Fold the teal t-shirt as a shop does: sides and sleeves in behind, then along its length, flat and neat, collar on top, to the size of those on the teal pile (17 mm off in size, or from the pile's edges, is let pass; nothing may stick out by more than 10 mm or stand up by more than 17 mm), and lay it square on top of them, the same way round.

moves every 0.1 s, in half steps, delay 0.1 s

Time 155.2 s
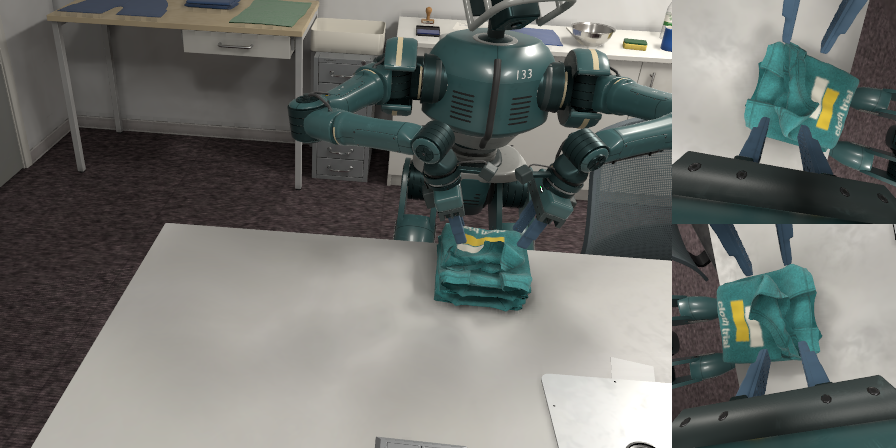C531 R567672532536592515495518402034e494632575 L596673531465592518503482598035e680619557

R505516476517502493493 L490516478517498506492
R507518480517502493500 L490518483517498506500
R506520483517502493492 L489520485517498506492
R507520487517502493500 L489520488516500505500
R507520492515502494493 L491520491516500505494
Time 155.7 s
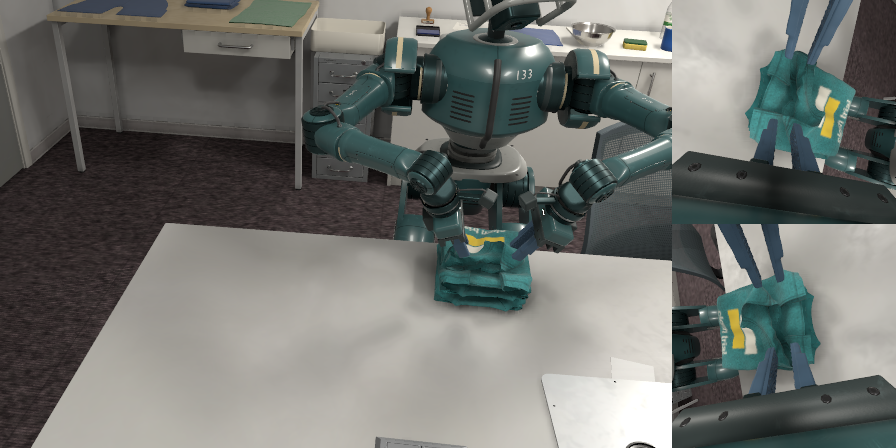C531 R568677527543585529495534406016e501636570 L593678526459585533503465594015e674626554

R508520493512502493500 L491520496515498506500
R507518496510500494493 L492518498512498505492
R506518499511500496500 L493516499509498504500
R506514499510502497500 L494514501508498502500
R503508501 L497508502505500502500
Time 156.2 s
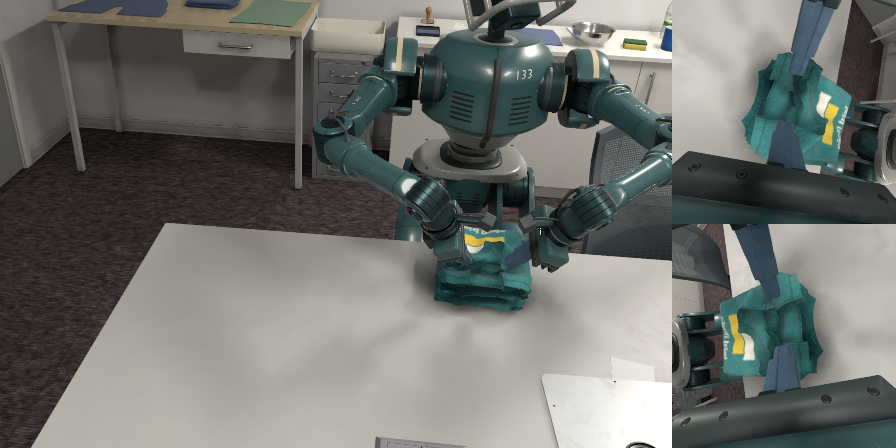C531 R570682526548579539497546411000e506640569 L591683525455579542503454589000e670631553

L498502501
R500500500500500500500
hold
hold
R500508500 L499508498
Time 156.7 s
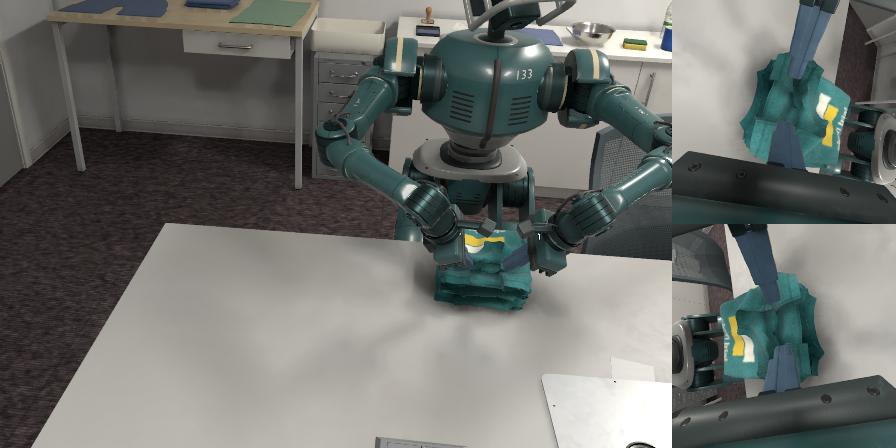C531 R570683526549578539496547412000e506641569 L590684525455578543504453588000e669632553

R500516500 L499516498
R500522500 L500522500
R501524502 L500524500
R501526502 L500526500
R500526500 L499526498
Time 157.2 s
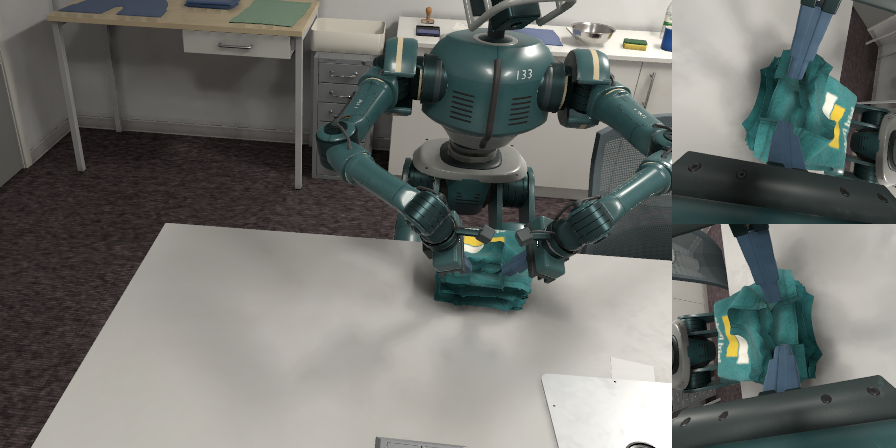C531 R571688526549578540496547412000e507643569 L590689525455578543504453588000e669635553

R500522500 L501522497
R499518503 L500518500
L500510500
hold
hold
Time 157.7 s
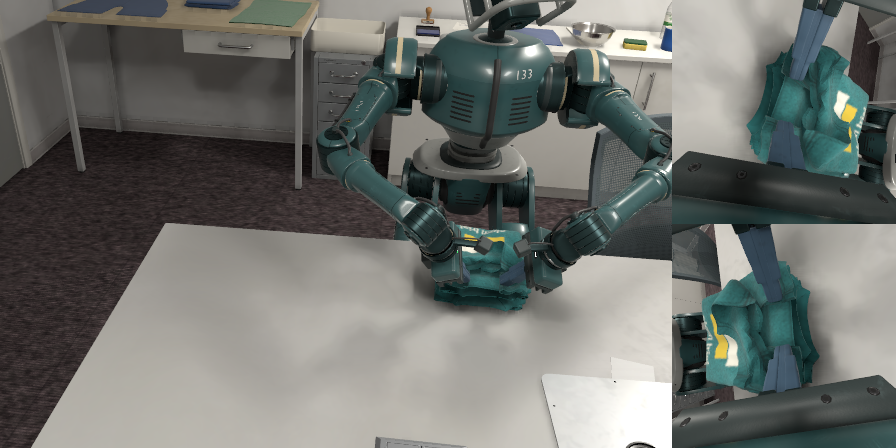C531 R570692526549578539496547412000e507645569 L590693525455578543504453588000e668637553

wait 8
R500504500 L500504500
hold
R501496497 L499496498
R500488496497500499500 L498486497497500499500
R500480496496500500500 L500476496496500500500
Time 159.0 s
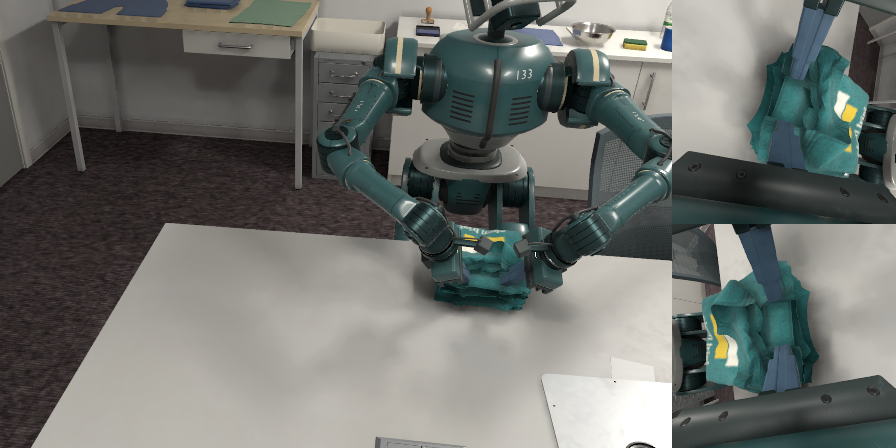C531 R571692526549578539497546411000e507645569 L590692525455578543504454589000e668636553

R498474497494500501500 L501472497494500501500
R501472497493500499500 L500470500491500500500
R500470500491500500500 L499468503489500501500
R500468504489500501500 L499466507487500501500e524468505
R501466506487500501500 L501466513484500500500
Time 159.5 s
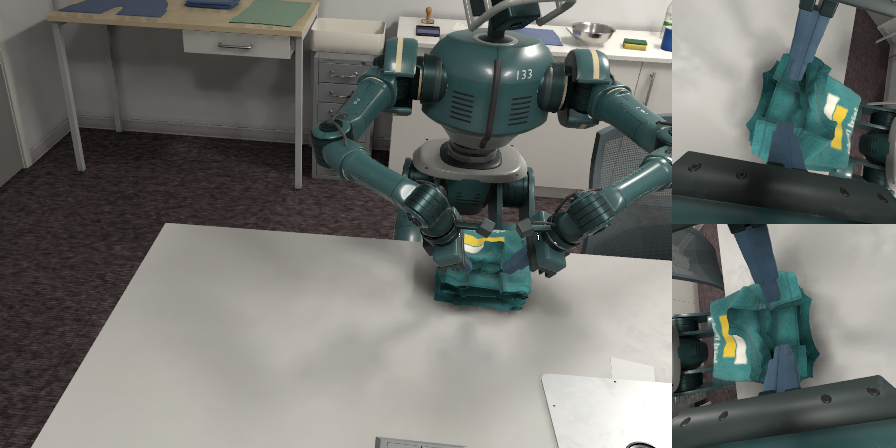C531 R570684525548581533496539408000e503641570 L590684525455582535504462592000e672630554

R501466513481500499500 L503466521479500500500
R502466520477500499500 L502468529478500501500
R500470525475500500500 L502472533478500501500
R501476531475500500500 L503478537478500501500
R503484537475500500500 L503486542476500502500
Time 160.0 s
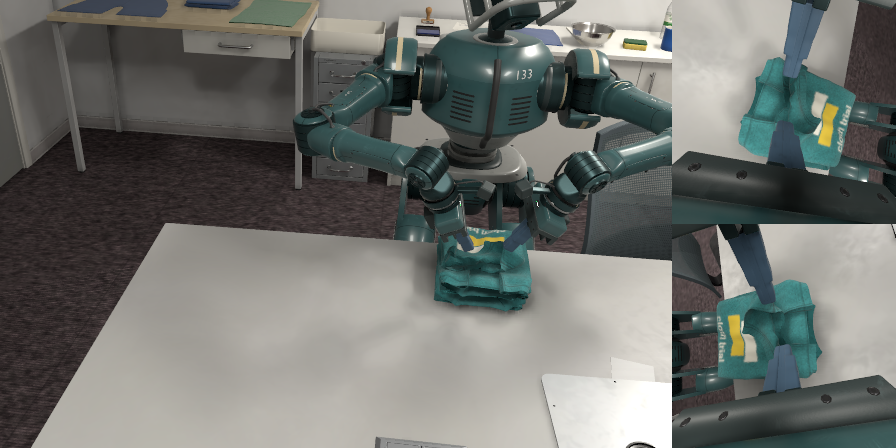C531 R571675531548587514496518402000e492637576 L591676533454587518504482598000e683622558

R504490539475500500500 L504492544476500502500
R503498542478500501500 L505500545478500501500
R502504545478498501500 L503506546479500500500
R501512543479498500500 L502508545479500500500
R502516540479500500500 L502512545481500499500
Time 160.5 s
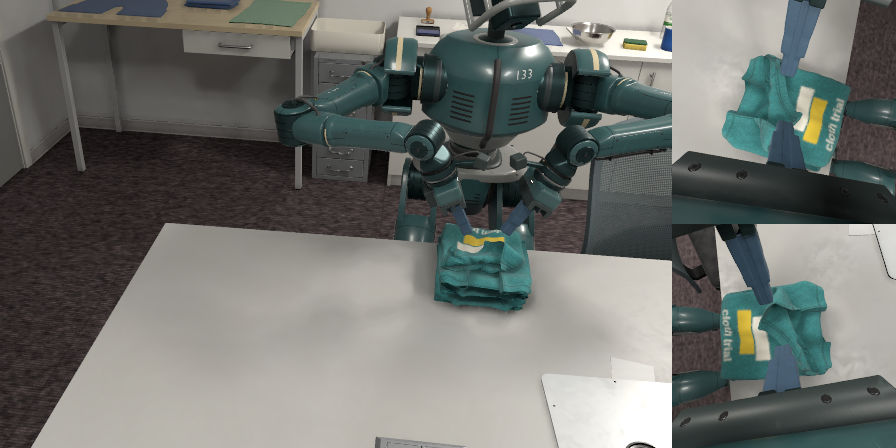C531 R572675542547588494496495400000e483636584 L592676545453588498504504600000e691618562

R503520535482500501500 L502516540482500501500e511488508
R503522530486500499500 L502520536485500502500e507492505
R501526522488500500500 L501524527488500500500
R501528513491500500500 L501526518491500500500
R501526506 L499528510494500501500
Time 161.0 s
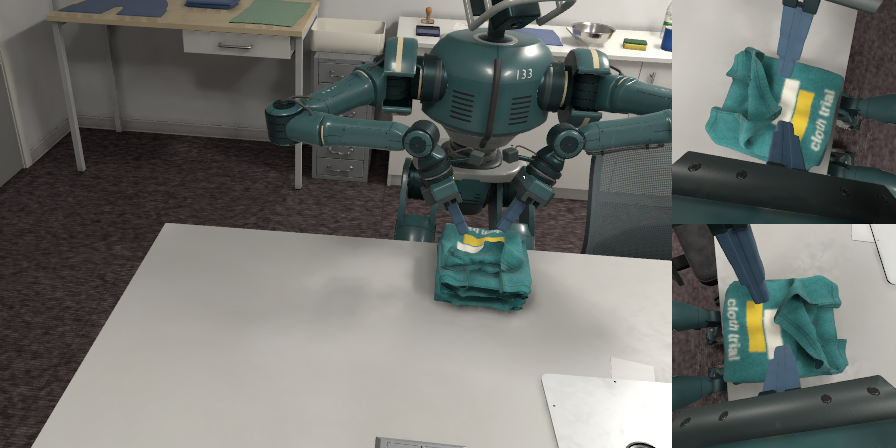C531 R572681549546587481496481402000e479639589 L592681554452587486504518598000e692617563

R500526504497500499500 L500528504496500500500
R500524500 L501526502
R499520498498500501500 L501522502497500499500
R499512498 L500512500
L500504500
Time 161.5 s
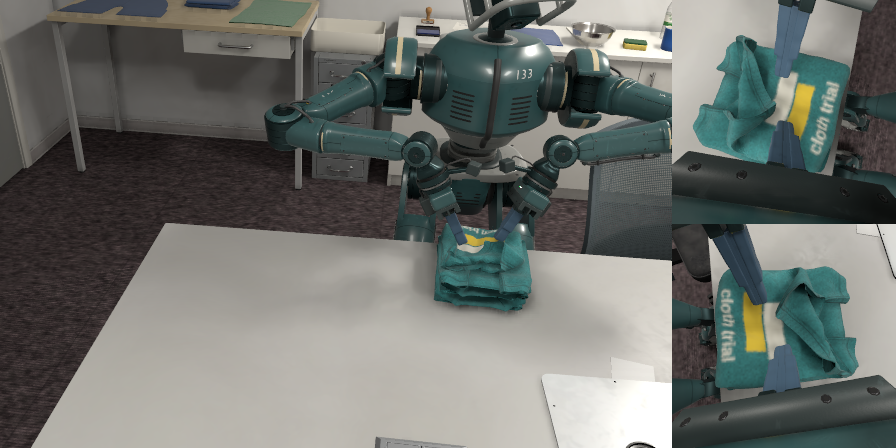C531 R572687550546586480496479402000e478642590 L592687555453586484504521598000e691621562

hold
hold
hold
R499502494 L498504492
R499506487 L497510486
R500508484 L496512481
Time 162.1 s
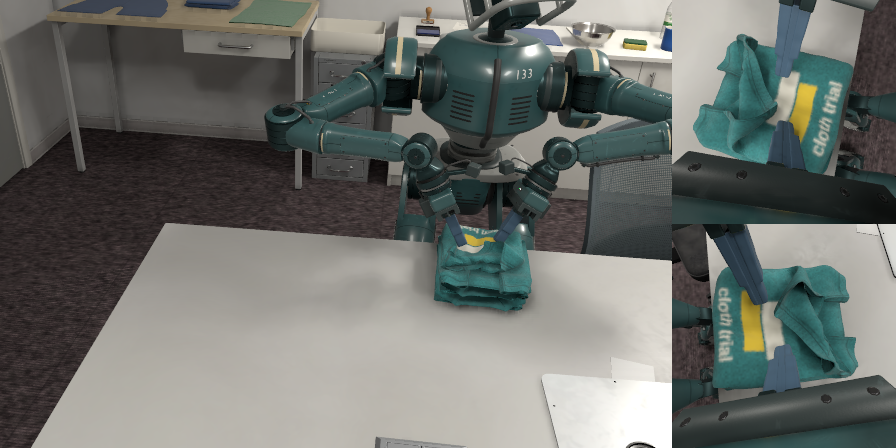C531 R572688548546586480496479402000e479642590 L592688553453587484504521598000e691622562

R497506483 L495506480
R497502483 L497500479
R498500480 L498496476
R499496478 L500490475e500488500
R497494479 L501486477503500501500e498484501
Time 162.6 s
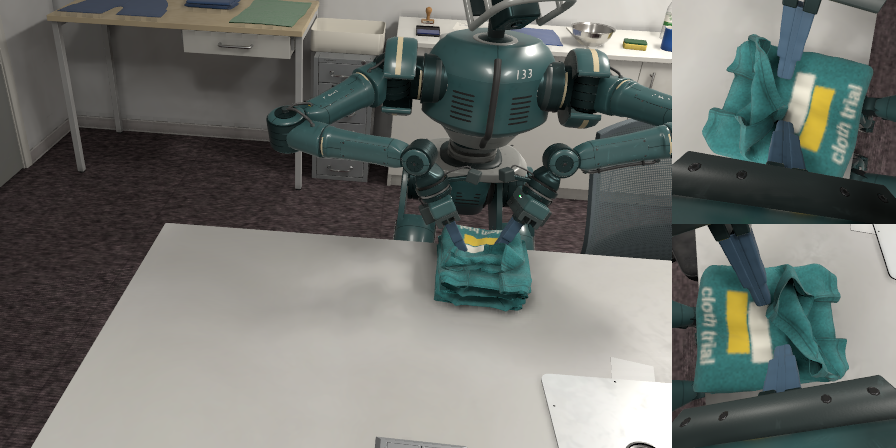C531 R571688543546586480496480402000e480642589 L591688547453587484504521598000e690621561

R497492479502500499500 L499484478504500500500
R498490476504500500500 L500482479507500501500
R499486478509500500500e512486484 L502480478509500500500
R500486479512500500500 L501480477512500500500
R497488479512500500500 L500484475513500499500
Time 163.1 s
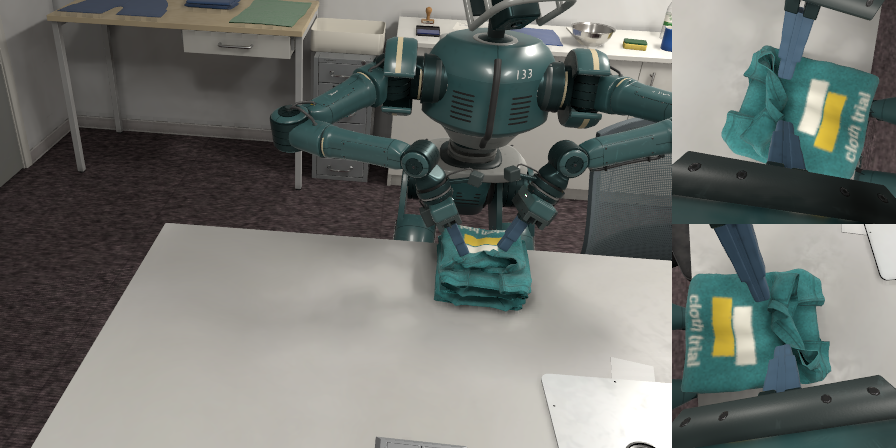C531 R571685537546587486496486401000e482640585 L591683541452587490504513599000e689619561

R499488478512500500500 L499488473513500499500
R497492479513500499500 L499490473513500499500
R499492478513500499500 L499494473513500499500
R499494478512500500500 L499498473512500500500
R500494479512500500500 L500500475512500500500
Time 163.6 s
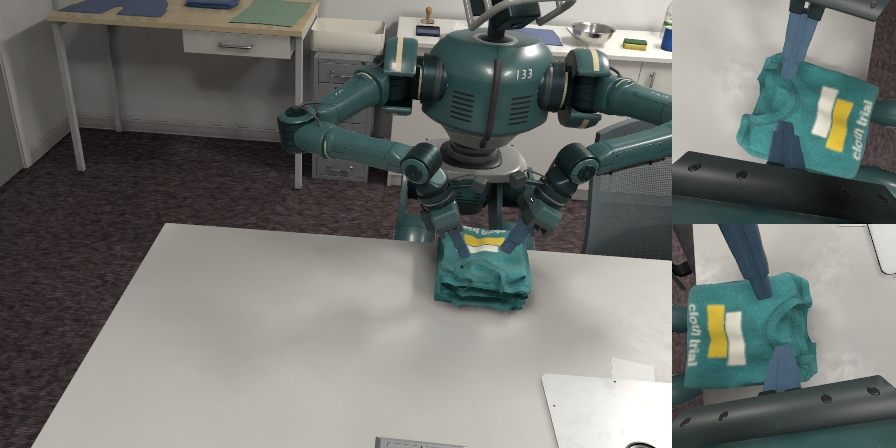C531 R571683531547588496496498400000e487639581 L591681533453588501504501600000e686620559

R497496479513500499500 L500502475511500499500
R498498480513500499500 L498502476511500499500
R499500482512500500500 L500502479511500499500
R500500484510500501500 L499502482509500500500
R500500491 L499502489504500500500
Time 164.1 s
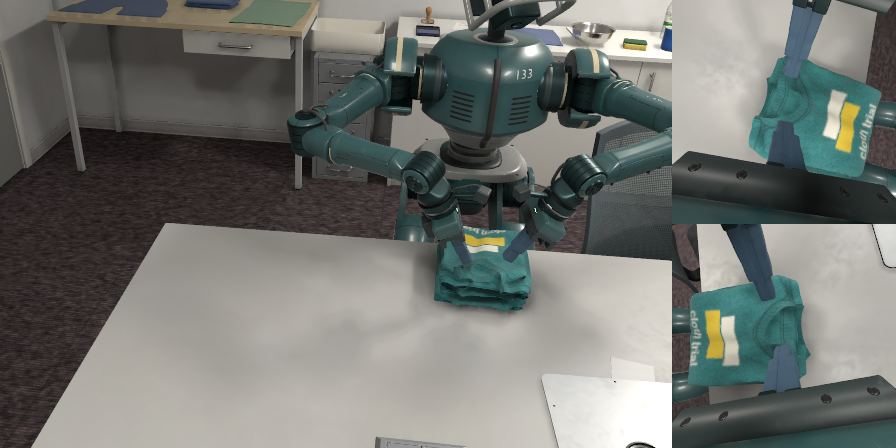C531 R570682526547588507496510401000e493639576 L591682527454588510504490599000e682623557

hold
L500500500500500500500
hold
R500500500 L503500501
R498498508501500502500 L506500506501500497500
R495498516503500505500 L510500513502500492500
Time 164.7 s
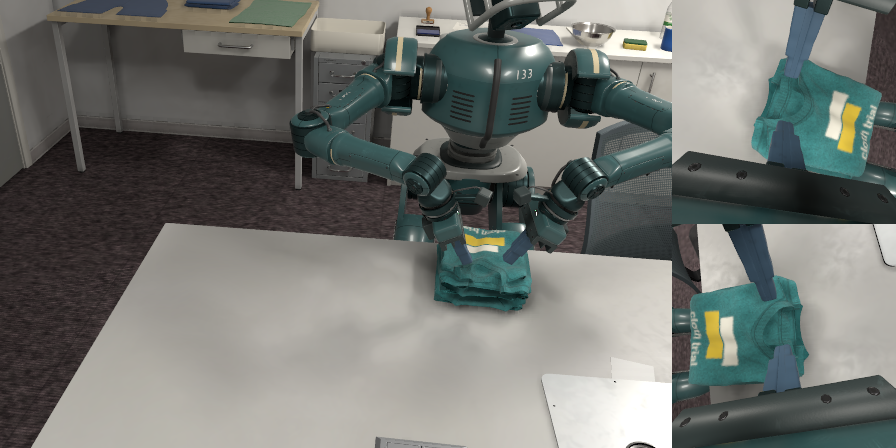C531 R570682526547588507496510401000e493639576 L591682527454588511504489599000e682623557

R494498522503500510500 L513502518503502489500
R491500525504498511500 L515504519502502487500
R492506527504498511500 L517510518504502486500
R491512528507498512500 L515516519507502487500
R490520524508498514500 L513524515507502487500
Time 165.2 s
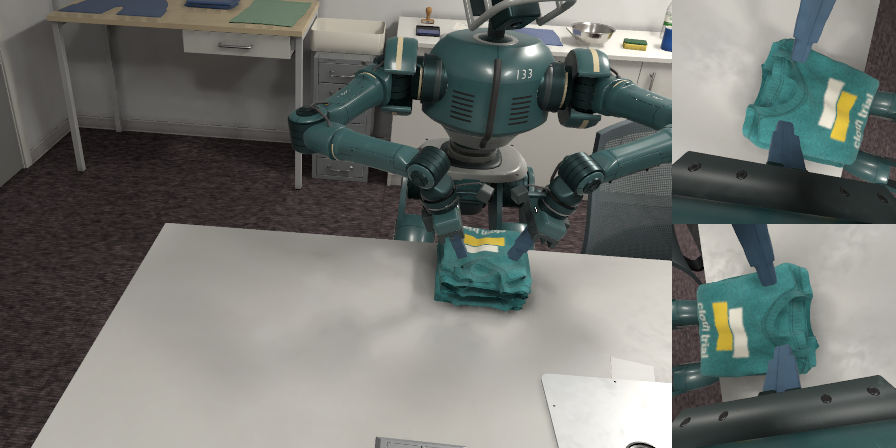C531 R568683533538592511496513401000e492637577 L595683532464592515504486599000e681621557

R494526517507498512500 L511528512505502488500
R497528511505498509500 L507528508
R497528506 L504526503503500496500
R498524501499500503500 L502524499501500497500
R499520498 L499520498e495498498
